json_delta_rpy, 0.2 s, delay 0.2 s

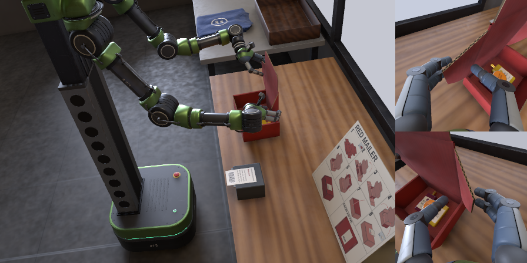R 697 -183 176, 62 58 -53, 68 -73 0, 49, tips 0 -33 146, 12 32 147, -12 33 147. L 705 122 176, 68 -50 -53, -59 -80 0, 35, tips 0 27 145, 12 -25 147, -12 -25 146. Base. Camera 544 -1429 1235, -10 74 -67, 99 0 -15

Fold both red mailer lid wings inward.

{"right": {"grip": 0.26, "thumb": {"thumb_x": 0.0, "thumb_y": 3.4, "thumb_z": 0.0}, "index": {"index_x": 0.0, "index_y": -3.2, "index_z": 0.0}, "middle": {"middle_x": 0.0, "middle_y": -3.1, "middle_z": 0.0}}, "left": {"position": {"x": -0.8, "y": 2.0, "z": -0.2}, "grip": 0.17, "thumb": {"thumb_x": 0.0, "thumb_y": -2.3, "thumb_z": 0.0}, "index": {"index_x": 0.0, "index_y": 2.8, "index_z": 0.0}, "middle": {"middle_x": 0.0, "middle_y": 2.8, "middle_z": 0.0}}}
